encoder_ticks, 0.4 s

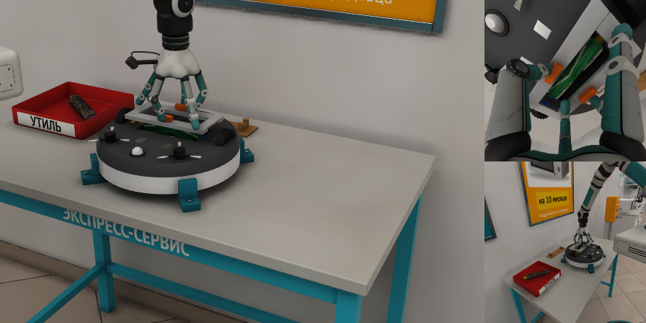R joints 1 44 105 0 31 -1, 578 -8 988, 0 0 -100, 100 1 0, 70, tips 0 -47 146, 100 -32 140, 30 46 147, -16 23 142, -96 -32 143. Torso joints 874. Base. Camera -336 -1115 1561, 64 63 -44, 71 -71 1
2058,2553,3238,2046,2400,2032,70,0,-47,146,100,-32,140,30,46,147,-16,23,142,-96,-32,143,874,0,0,2048

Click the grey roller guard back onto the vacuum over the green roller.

2057,2588,3228,2046,2374,2033,55,0,-27,141,100,-32,140,20,16,139,-16,22,142,-99,-33,140,874,0,0,2048
